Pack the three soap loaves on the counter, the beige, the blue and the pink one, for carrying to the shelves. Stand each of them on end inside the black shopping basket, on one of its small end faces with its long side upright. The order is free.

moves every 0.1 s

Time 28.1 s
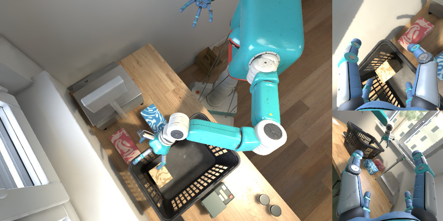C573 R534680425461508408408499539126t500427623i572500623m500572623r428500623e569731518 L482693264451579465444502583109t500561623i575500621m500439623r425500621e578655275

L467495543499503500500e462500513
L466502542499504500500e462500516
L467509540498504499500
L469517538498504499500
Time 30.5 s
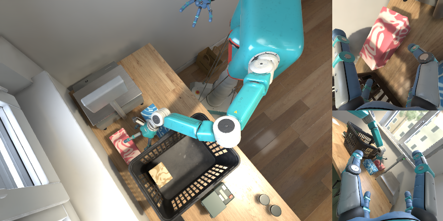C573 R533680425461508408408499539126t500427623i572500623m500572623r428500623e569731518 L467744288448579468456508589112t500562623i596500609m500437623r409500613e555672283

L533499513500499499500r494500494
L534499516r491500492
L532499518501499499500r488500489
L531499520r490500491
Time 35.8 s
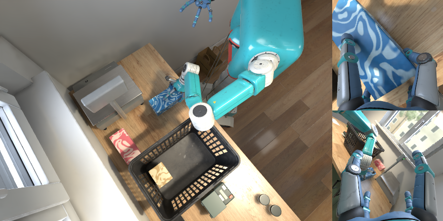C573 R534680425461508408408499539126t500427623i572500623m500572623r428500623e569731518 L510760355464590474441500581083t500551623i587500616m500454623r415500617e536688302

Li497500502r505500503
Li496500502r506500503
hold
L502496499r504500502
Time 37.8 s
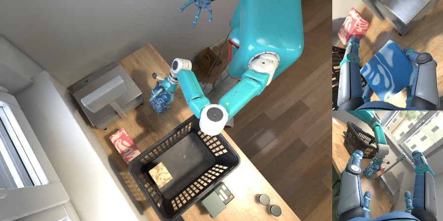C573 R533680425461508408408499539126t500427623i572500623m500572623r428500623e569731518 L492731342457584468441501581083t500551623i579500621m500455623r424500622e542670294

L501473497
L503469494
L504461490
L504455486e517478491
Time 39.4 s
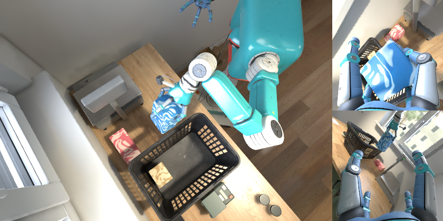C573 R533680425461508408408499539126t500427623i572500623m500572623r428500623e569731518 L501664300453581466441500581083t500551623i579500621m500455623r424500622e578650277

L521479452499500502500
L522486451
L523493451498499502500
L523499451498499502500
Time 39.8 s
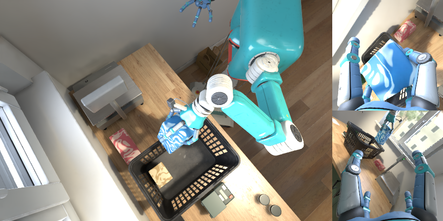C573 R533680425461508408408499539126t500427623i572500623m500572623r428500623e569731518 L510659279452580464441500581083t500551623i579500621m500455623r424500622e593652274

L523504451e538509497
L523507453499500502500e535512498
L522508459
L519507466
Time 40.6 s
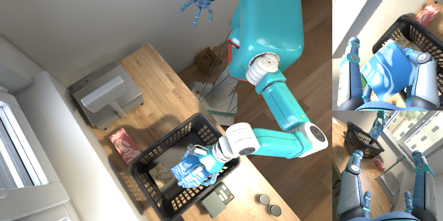C573 R533680425461508408408499539126t500427623i572500623m500572623r428500623e569731518 L523667249450578463440500580083t500551623i579500621m500455623r424500622e614657274

hold
hold
hold
hold
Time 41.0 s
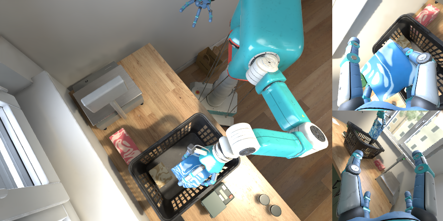C573 R533680425461508408408499539126t500427623i572500623m500572623r428500623e569731518 L522667249450578463440500580083t500551623i579500621m500455623r424500622e613657274

L502494503
hold
L502494503
hold
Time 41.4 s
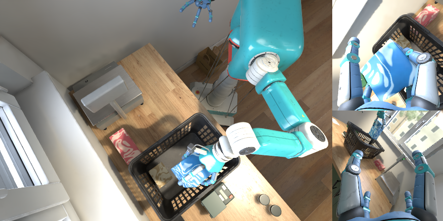C573 R533680425461508408408499539126t500427623i572500623m500572623r428500623e569731518 L522667249450578463440500580083t500551623i579500621m500455623r424500622e613657274

hold
L504503503
L506513504500500501500
L508526504
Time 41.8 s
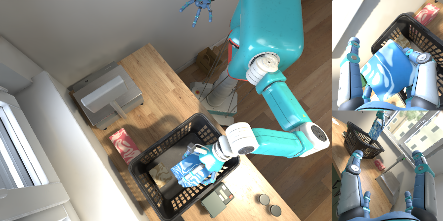C573 R533680425461508408408499539126t500427623i572500623m500572623r428500623e569731518 L523669250450578463441500580083t500551623i579500621m500455623r424500622e616657274

L509535504e519508503
L507543503e517509503
L504547502e513506503
L503549502e508505502
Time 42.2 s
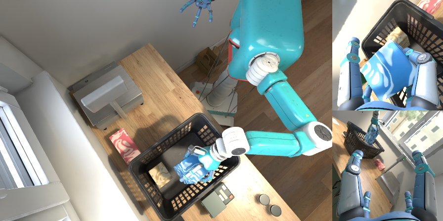C573 R534680425461508408408499539126t500427623i572500623m500572623r428500623e569731518 L525687251450578463440500580083t500551623i579500621m500455623r424500622e623660275

L502549502e505503501
L502548502e501503500
L503547502e498500500
L502541502e495500499
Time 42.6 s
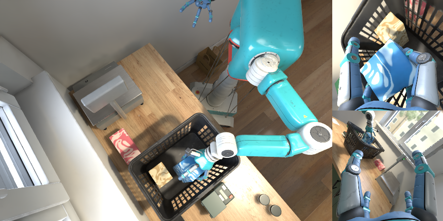C573 R534680425461508408408499539126t500427623i572500623m500572623r428500623e569731518 L525713251450578463440500580083t500551623i579500621m500455623r424500622e623661275

L502535502e493501498
L501525502e492503497
L502517501e494501498
L502512501e495500499
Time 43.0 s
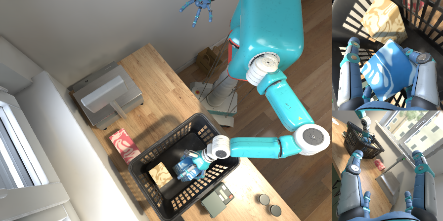C573 R533680425461508408408499539126t500427623i572500623m500572623r428500623e569731518 L525727251450578463441500580083t500551623i579500621m500455623r424500622e620661274

L502510501e495501499
L497504498e493501498
L494500496e489502497
L493500494
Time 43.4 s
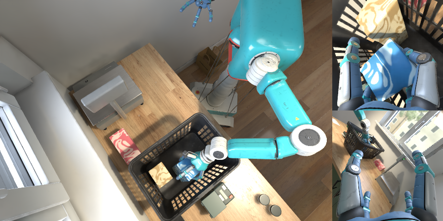C573 R534680425461508408408499539126t500427623i572500623m500572623r428500623e569731518 L523731250450578463440500580083t500551623i579500621m500454623r424500622e617662273

L492500494
L493500494
L494500494
L497499496
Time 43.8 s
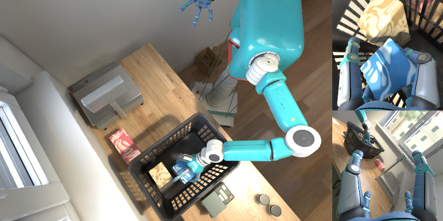C573 R534680425461508408408499539126t500427623i572500623m500572623r428500623e569731518 L519731247450578463441500581083t500551623i579500621m500455623r424500622e612661272

hold
hold
hold
Lt500494501m500516499r501500500
Lt500514499m500480498
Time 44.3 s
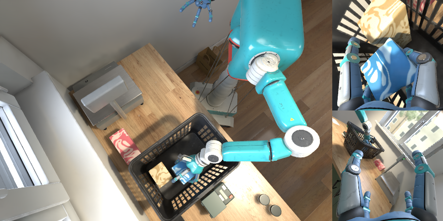C573 R534680425461508408408499539126t500427623i572500623m500572623r428500623e569731518 L519731247450578463441500580084t500552623i579500621m500455623r424500622e612661272

Lt500516498
Lt500517496m500480497
L500501499t500504499m500489499
Lt500496501m500499501
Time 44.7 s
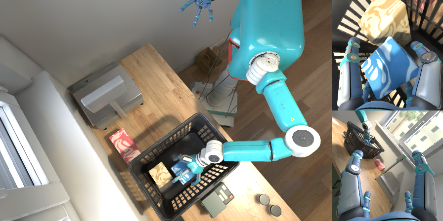C573 R534680425461508408408499539126t500427623i572500623m500572623r428500623e569731518 L519731247449578463441500580119t500569621i579500621m500437621r425500622e612661272

Lt500493502m500503502
L501499501t500495501
Lm500503501
hold
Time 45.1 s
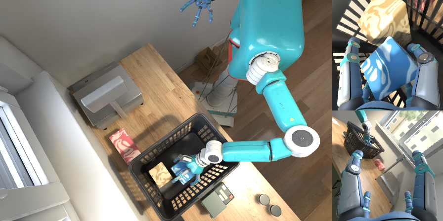C573 R534680425461508408408499539126t500427623i572500623m500572623r428500623e569731518 L519732246450578463441500580111t500562623i579500621m500438623r425500622e612661272

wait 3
L500500499
L500500498
hold
hold
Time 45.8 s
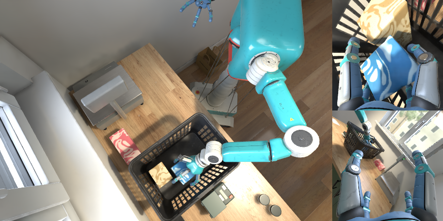C573 R534680425461508408408499539126t500427623i572500623m500572623r428500623e569731518 L519732246450578463441500580109t500561623i579500621m500438623r425500622e612661272

hold
L502488501t500501501i517500488m500504501r479500487
L502475503t500502500m500499500
L500463507t500500501m500505501r484500489e510502502
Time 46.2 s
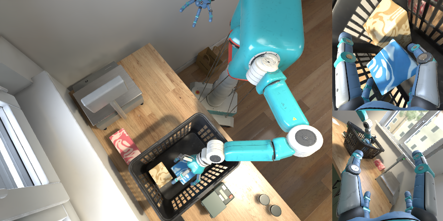C573 R534680425461508408408499539126t500427623i572500623m500572623r428500623e569731518 L519726247450578463440500580109t500562623i592500612m500440624r408500612e614661273

L495456511t500493502i502500499m500512501r498500498e507500502
L486454518500500499500t500486502i495500504m500522501r505500504e495500499
L478458524500501498500t500485501i495500504m500522500
L470460529500502498500t500507498i504500497m500487498r496500497
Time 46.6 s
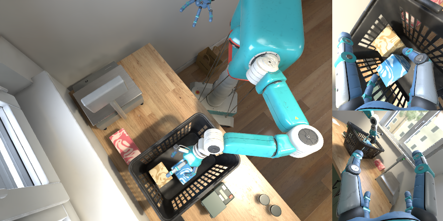C573 R534680425461508408408499539126t500427623i572500623m500572623r428500623e569731518 L512707255450579463441501581076t500549625i590500614m500460625r410500614e612660272

L468465531499503497500r494500495
L465469532499504496500
L463473533499504496500
L461479534499505496500
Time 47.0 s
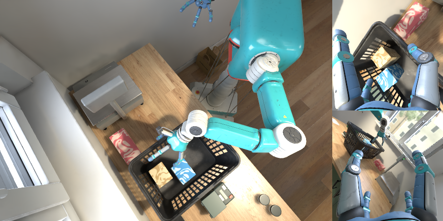C573 R534680425461508408408499539126t500427623i572500623m500572623r428500623e569731518 L497695270453581465446505584111t500562623i596500609m500438623r404500609e595656272

L459484535498506496500
L458493534497506497500
L458503533497506498500
L460516530497506498500
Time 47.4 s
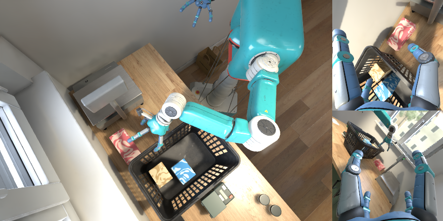C573 R534680425461508408408499539126t500427623i572500623m500572623r428500623e569731518 L479694284454582466454511588112t500563623i596500609m500438623r404500608e574653278

L463527526497507498500e460501517
L468537519498507496500e464504517
L473543512499507494500e467509516
L479548502500506492500e471514514
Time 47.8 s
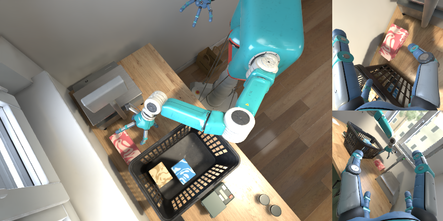C573 R534680425461508408408499539126t500427623i572500623m500572623r428500623e569731518 L466709292456584468463516592112t500563623i596500609m500438623r404500608e557655285

L484550493501505491500
L488550484501504491500
L491548479501504491500
L493547474500504492500
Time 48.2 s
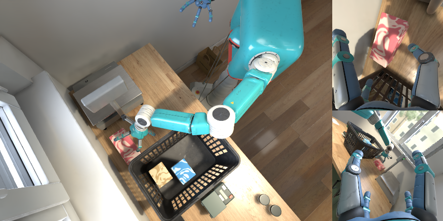C573 R534680425461508408408499539126t500427623i572500623m500572623r428500623e569731518 L460733285468590472473520594112t500563623i596500609m500438623r404500608e547664290

L495544473500504494500
L498534477500503497500
L500523482500502498500
L501511490
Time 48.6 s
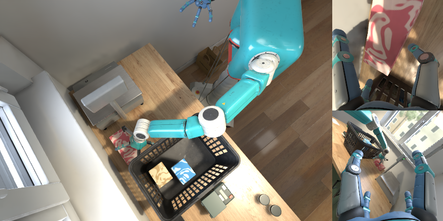C573 R534680425461508408408499539126t500427623i572500623m500572623r428500623e569731518 L459747276472592473478521595112t500563623i596500609m500438623r404500608e542674293

hold
hold
hold
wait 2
L501508500
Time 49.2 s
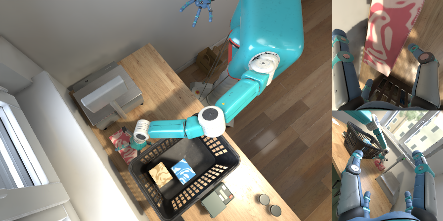C573 R534680425461508408408499539126t500427623i572500623m500572623r428500623e569731518 L459747275472592473478521595112t500563623i596500609m500438623r404500608e542674293

L502518500
L502523501
L501522504
L501512512501498502500
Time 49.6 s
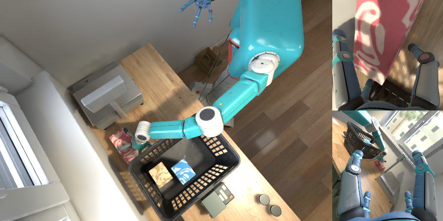C573 R534680425461508408408499539126t500427623i572500623m500572623r428500623e569731518 L459755276472592473478521595112t500563623i596500609m500438623r404500608e541679295

L503502520503496503500
L505496524504495505500
L506495525505495505500m500502501e503489496
L504494526506494505500m500506502e503490497
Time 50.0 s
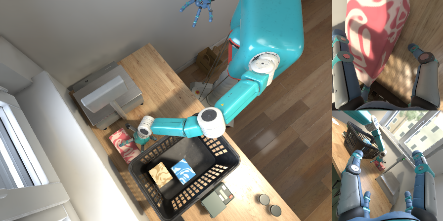C573 R534680425461508408408499539126t500427623i572500623m500572623r428500623e569731518 L461757285468592475470515594119t500563623i596500609m500430621r404500608e542676293

L503494526506494505500m500509503e503493497
L502494523505495504500m500511503e501494499
L502492520505496503500m500513503
L503484512m500514503
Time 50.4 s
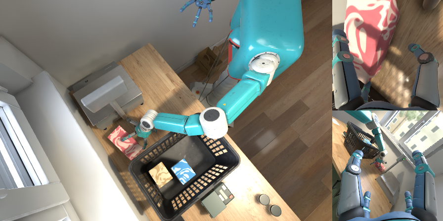C573 R534680425461508408408499539126t500427623i572500623m500572623r428500623e569731518 L462756293465591479462507592119t500563623i596500609m500430621r404500608e544673292

L504474503m500514503
L504468495m500502500
L500466493m500496499
L490465489
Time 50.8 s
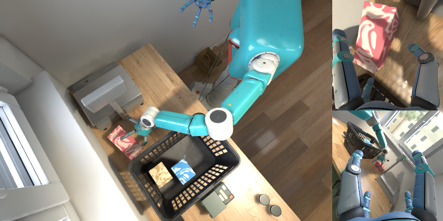C573 R534680425461508408408499539126t500427623i572500623m500572623r428500623e569731518 L463745294464591481461505592107t500563623i596500609m500442624r404500608e547668289

L480466484499500501500
L478474484496502504500m500498500
L480481485492505507500
L482485485489507509500
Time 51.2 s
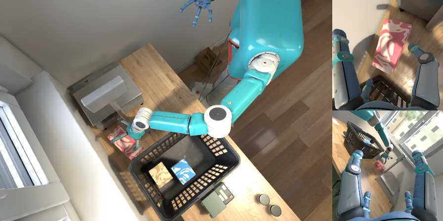C573 R533680425461508408408499539126t500427623i572500623m500572623r428500623e569731518 L454732287459588477464508593112t500563623i596500609m500437623r404500608e545666291

L482488484487508510500
L481491485486508510500
L482494485486508510500
L483495485487508511500
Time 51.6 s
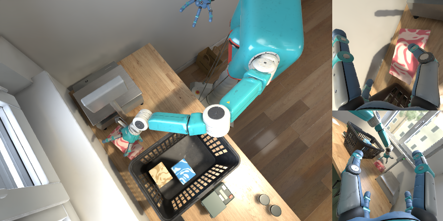C573 R534680425461508408408499539126t500427623i572500623m500572623r428500623e569731518 L445728280444575466473522594112t500563623i596500609m500437623r404500608e544667292

L483496485487508511500
L481496484487508511500
L480497484487507510500
L481498485490506508500
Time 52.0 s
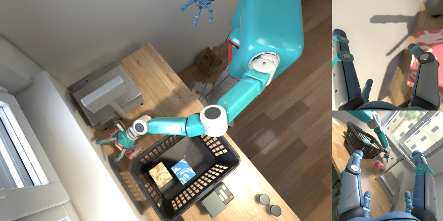C573 R534680425461508408408499539126t500427623i572500623m500572623r428500623e569731518 L438727274430560461479534591112t500563623i596500609m500437623r404500608e543671293

L485498487493505506500
L492497492496503504500
hold
hold
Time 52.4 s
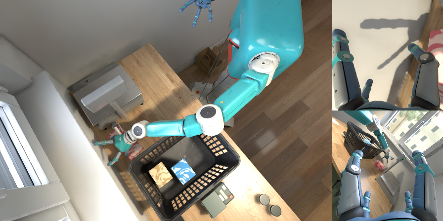C573 R534680425461508408408499539126t500427623i572500623m500572623r428500623e569731518 L432726270424551460481541589112t500563623i596500609m500437623r404500608e541674295

hold
hold
hold
Le497495503
Le494491506
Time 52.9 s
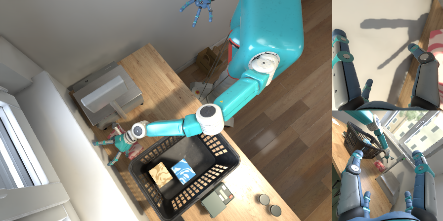C573 R534680425461508408408499539126t500427623i572500623m500572623r428500623e569731518 L432726269424551460481541589112t500563623i596500609m500437623r404500608e540674295

Le494490507
Le494491507
Le493491508
hold
